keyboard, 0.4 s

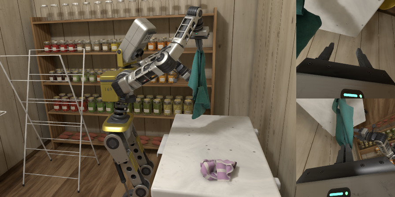R 276 166 1411, 22 88 41, -88 0 47, 2. L 311 432 1622, 69 71 -16, 22 0 98, 70. Base. Camera 1535, -1 30 95, 100 4 0

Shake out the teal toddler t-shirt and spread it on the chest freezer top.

R> d1 s1 e2 x2 L> a1 f1 k3 q2 j3
